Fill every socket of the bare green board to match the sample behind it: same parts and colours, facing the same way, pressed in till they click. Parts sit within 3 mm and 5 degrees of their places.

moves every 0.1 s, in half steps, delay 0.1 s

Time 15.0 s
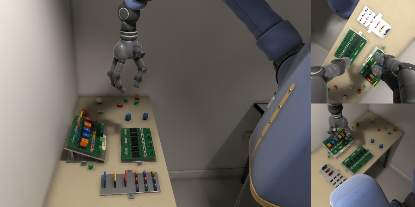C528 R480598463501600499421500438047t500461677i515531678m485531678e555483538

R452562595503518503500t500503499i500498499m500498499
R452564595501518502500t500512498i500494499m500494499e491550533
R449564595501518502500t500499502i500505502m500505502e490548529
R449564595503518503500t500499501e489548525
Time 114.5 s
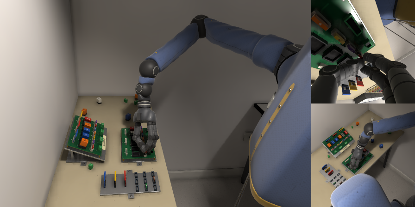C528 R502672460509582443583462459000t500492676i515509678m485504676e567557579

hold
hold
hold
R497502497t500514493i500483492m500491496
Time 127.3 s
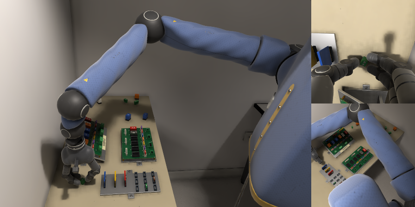C528 R444677418502599515401503490016t500480676i515518677m485520679e500544483

R502486499500498500500
R502476499497492500500
R503472500494482499500
R499474506489468499500e510476531
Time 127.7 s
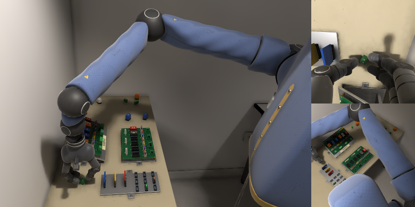C528 R444674418501599513401503486020t500478677i515520678m485521678e501543484

R501482510485454497500
R499492514483446498500
R498502517484446500500
R499510514486454502500
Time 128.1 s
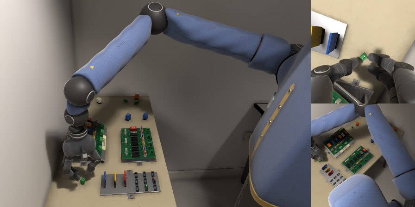C528 R443672420499600503411501454020t500478677i515520678m485521679e503538493

R499514508488464502500
R500510503493480501500e504506517
hold
hold
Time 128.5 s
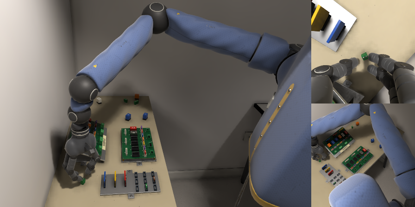C528 R443674422499600496423497436020t500478677i515520678m485521679e505538500

hold
R500502497503498510500
R501506494508498519500
R502510493509496524500
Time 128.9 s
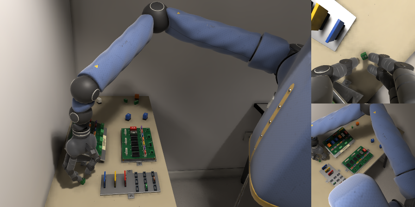C528 R443675422494600497424494436020t500478677i515520678m485521679e506538500

R502512493509496521500
R502516496506498513500
R501520494
R500514497
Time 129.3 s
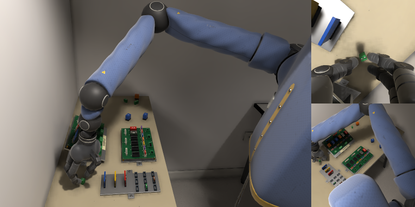C528 R442678421483598502426489434020t500478677i515520678m485521679e505537499

hold
hold
hold
hold
hold
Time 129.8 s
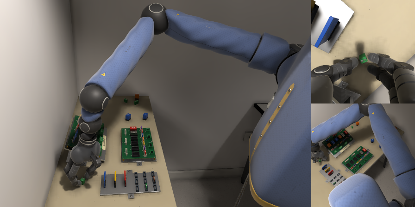C528 R442679421482598502426488434020t500478677i515520678m485521679e505539499

Rt500506500i500495500m500494500
R502498499
Rm500494500
R503498497t500506500i500495500m500494500
Rt500506500i500495500m500494500
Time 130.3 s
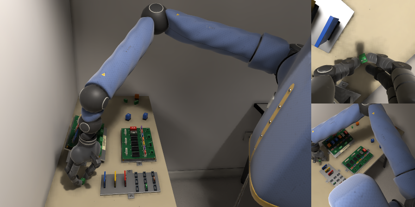C528 R442679421483598502426488434011t500483677i515516678m485516679e505539499

Rt500500499i500500499m500494500
Rt500502499i500498499m500498499
Rt500507497i500494498m500496498
Rt500513495i500490497m500494496
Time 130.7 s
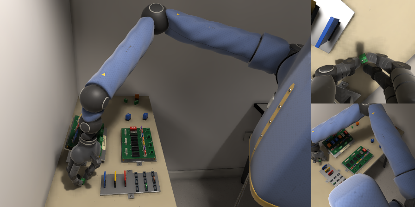C528 R443679421483598502426488434006t500484677i515516678m485510679e505539499

R502498499t500515494i500487495m500491496
Rt500513495i500486495m500493497
Rt500511495
R502498499i500485494m500498499
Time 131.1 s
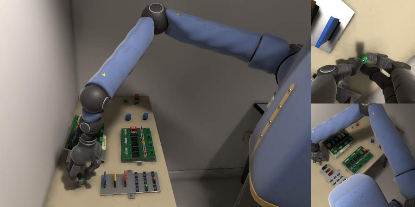C528 R443679421483598502426488434000t500489676i515517679m485503675e505539499

hold
Ri500484494
hold
hold
R502486499e501490494
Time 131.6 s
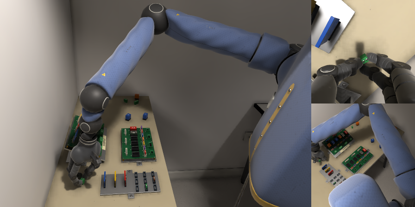C528 R443679421483598502426488434000t500489676i515517679m485502675e505539499

R506472498
R531456500
R558450507500498500500
R569448510504482499500
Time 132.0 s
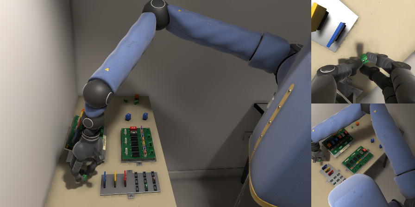C528 R447674421482598502426488434000t500488676i515517679m485502675e506535500

R569454510509462495500e520446515
R557464509514444491500e516446500
R549474512514432488500e515450496
R544482515514428488500
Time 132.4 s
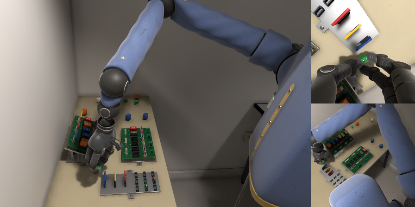C528 R460665424484599503449495414000t500489676i515517679m485502675e511524504

R544484521514426488500
R545490525514426488500e513464497
R543494524511426488500t500510496e512466495
R542498525510428487500e512470498
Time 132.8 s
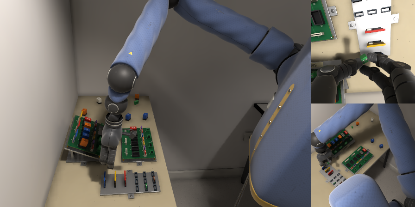C528 R469663429489599505500505400000t500489676i515517679m485502675e514514504

R541500528510428487500e510476499
R540502529510426487500e510478499
R540502529508426488500e510478499
R540504529507428486500e510478499
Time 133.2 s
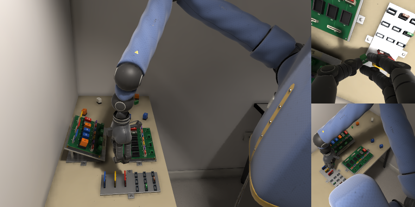C528 R477663435495600507551509414000t500488676i515517679m485502675e517508503

R540502529504428486500e511482504
R541504528504426486500e507510528
R540502529504426486500e506514532
R541504531503426485500e507504520
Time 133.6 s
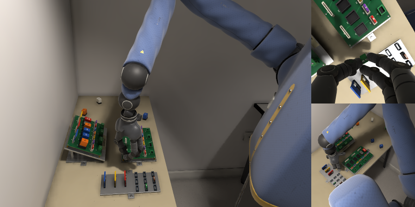C528 R486664441500600509588504452000t500488676i515517679m485502675e519504506

R540502526503426485500e506514529
R542504525501426486500e506518532
R541504528500428484500t500509496i500483493e506510526
R540502529500428484500e507518533
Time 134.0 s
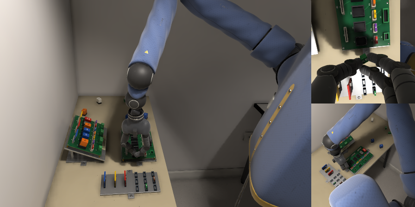C528 R494665448505599511600495504000t500488676i515517679m485502675e521507512

R541504528499428483500e507520533
R541504531499426483500e507512528
R539502528496426483500e508522535
R541504528496428483500e508524535
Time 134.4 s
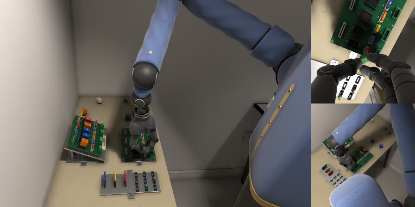C528 R503666455510599513583484554000t500488676i515517679m485502675e523508517

R540506529495430481500e508512525
R536510525494438484500e506528532
R531514518495450488500e503540534
R519510510498472494500e501530523
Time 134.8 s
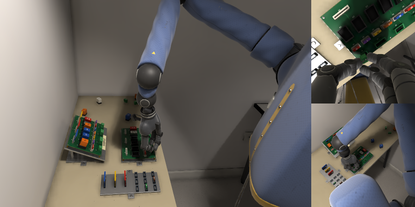C528 R511668460515598514547480586000t500488676i515517679m485502675e524512524

R507502502500490497500
hold
hold
hold
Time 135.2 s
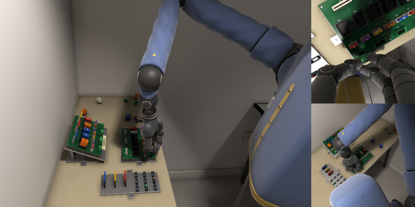C528 R512670461516598515539479590000t500488676i515517679m485502675e524516526

hold
R500504500
R499510498
R499514498
R500512497
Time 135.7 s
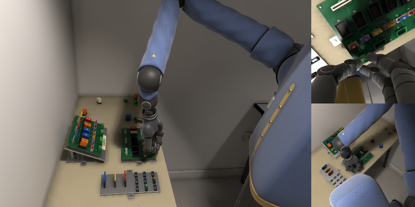C528 R512671462516597515539479590000t500488676i515517679m485502675e524517526

hold
R503502497
hold
hold
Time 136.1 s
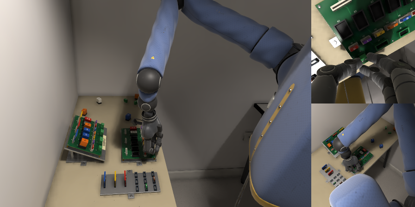C528 R512672462516598515539479590000t500488676i515516678m485502674e523518526

R502502496500504500500t500512495i500481492m500496499
R502504496500506500500t500521490i500474488m500490495
Rt500525487i500471486m500487493
R505504496t500525487m500488493
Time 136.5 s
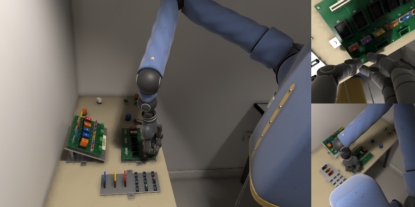C528 R512673461516598515541479589000t500488676i515516678m485501674e523519526

Ri500470485
R503502497
hold
hold
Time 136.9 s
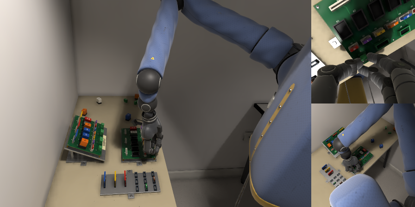C528 R512673461516598515542479589000t500489676i515516678m485499673e523519526

R502504496
R502506496
R503508497
R503510497
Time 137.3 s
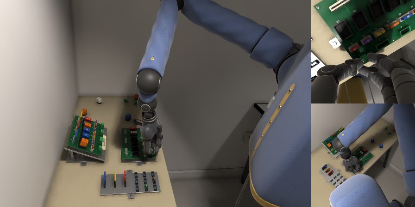C528 R511673461516598515542479588000t500490676i515517678m485499673e523519526

hold
hold
hold
R503508497
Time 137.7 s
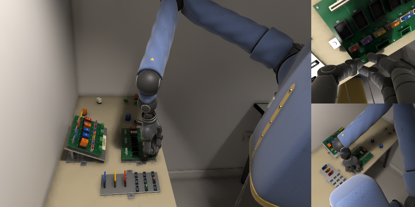C528 R511674461516598515542479588000t500490675i515517678m485499673e523520526

R503512497
hold
R503510497
R505508496
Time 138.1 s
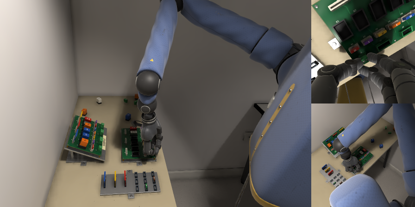C528 R511675461516597515542479588000t500490675i515517678m485499673e522520526

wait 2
R506504501t500512495i500483494m500495497
R505500503t500499500i500499500m500499500
R505498503t500499500i500501500m500502500
R504498502t500498499i500503500m500503500
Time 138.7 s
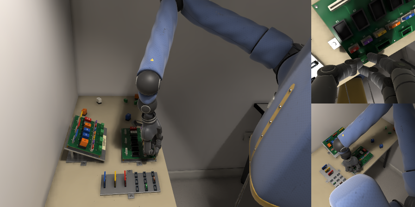C528 R512674462516598515542479589000t500488676i515517678m485499673e523520527

R503488500t500498499i500504500m500504500
R503478500i500504500m500504500
R502478499i500502500
Ri500498500
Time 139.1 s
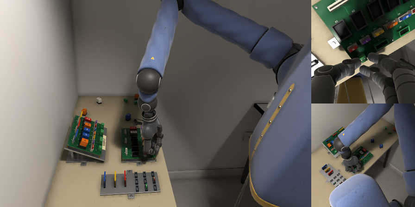C528 R512672462516598515542480589005t500484676i515521678m485503673e524519528

Rt500499500i500496500m500503501
Rt500498501m500508503
R502498499t500494501i500502500m500514504
R503494497t500492501i500504500m500515504
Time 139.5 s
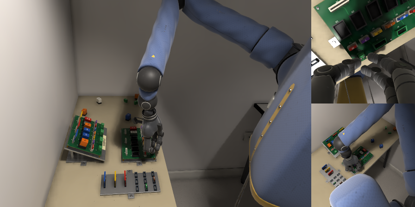C528 R512671462516598515542480589006t500484675i515518678m485507674e524518528

R502486499
R500464503501506502500m500506501e516472507
R497448513501514504500m500503500
R494452531504538507500m500502500
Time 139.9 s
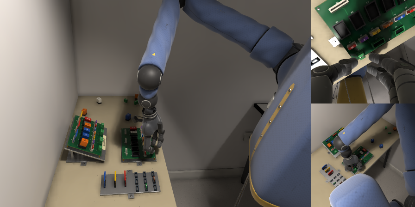C528 R512668463516598515543479588022t500476676i515522678m485521678e526515528

R493468548508560509500
R488486557509574511500e539504556
R486496558509576514500e537510550
R486502558509576514500
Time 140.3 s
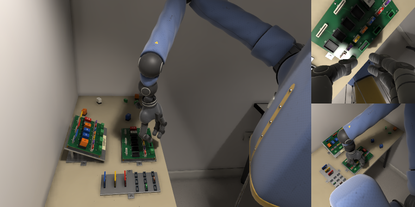C528 R510661471515598513574480565023t500476676i515522678m485522678e534512538

R486504558510576512500
R487504560509574511500
R487504560507574512500e538520549
R487504560507574512500e540518548
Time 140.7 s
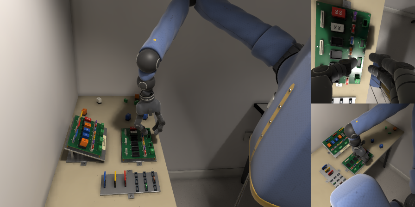C528 R507662484513598512598485516024t500476676i515522678m485522678e542516549

R486502558507576512500e540522548
R486504558507576512500e538524546
R487504560506576510500e539524543
R487504560506574510500e539524540
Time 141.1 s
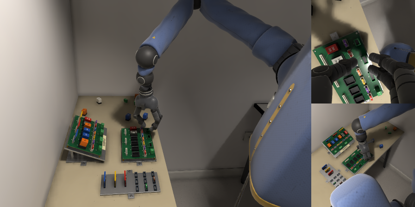C528 R504664497511599510592494461024t500476676i515522678m485522678e551519559

R487502560506576510500e540524539
R487502560506576510500
R487504560505576509500
R489504559505576509500
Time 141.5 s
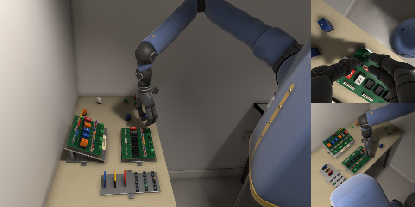C528 R501665510509599508558501419024t500476676i515522678m485522678e559523567

R486504558505574509500e531524528
R486502558505576509500e533520527
R487504560504576507500e533524527
R487504560504576507500e534528529
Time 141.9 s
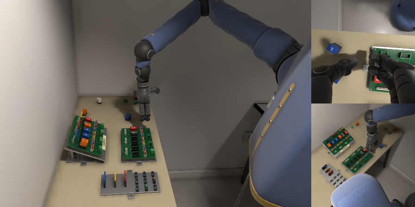C528 R498666523507599507507506400024t500476676i515522678m485522678e567528574

R487504560504576507500e532526526
R487504560504576507500e529526523
R487502560504576507500e533526524
R486502558502576509500e531526521
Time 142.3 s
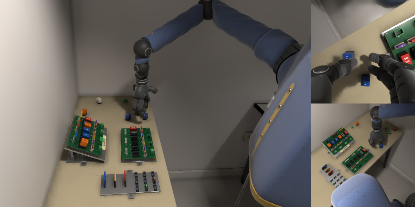C528 R495668536506600505453507412024t500476676i515522678m485522678e573533579

R486502558501576507500e527528519
R489504559502576506500e521528516
R487504560502576506500e520524515
R487502560499576506500
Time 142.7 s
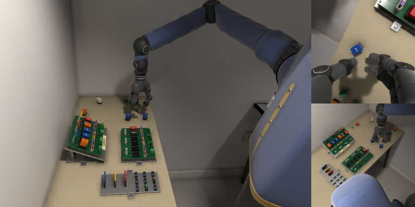C528 R492669548504600503414505450024t500476676i515522678m485522678e579537583

R487502560499576506500
R490504560499576506500
R488502557501576504500e512520508
R489502559501576504500e512520508
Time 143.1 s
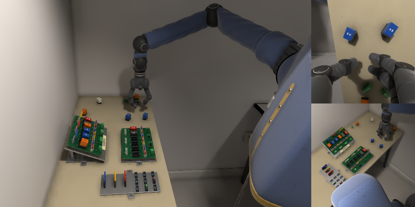C528 R490671561502600501400502503024t500476676i515522678m485522678e584543586

R487502560499572506500e512522508
R491506573498560504500
R488504583500544503500
R490504581501524502500
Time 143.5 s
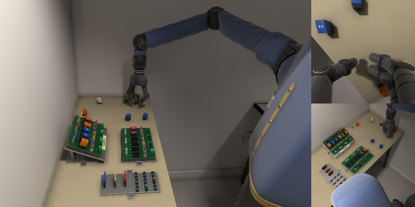C528 R487672575500600500414500551024t500476676i515522678m485522678e587546587

R493502566
R497500537
hold
hold
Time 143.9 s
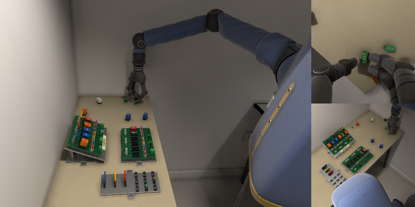C528 R485673589500600500420500560024t500476676i515522678m485522678e587549588

hold
hold
hold
R499508496500508500500e489506496
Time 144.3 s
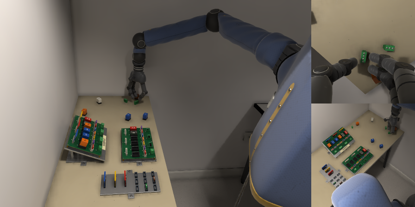C528 R485673589500600500420500560024t500476676i515522678m485522678e587549588

R498518494500516500500e486512496
R499524496500512500500e483518496
R500522497
R500512497
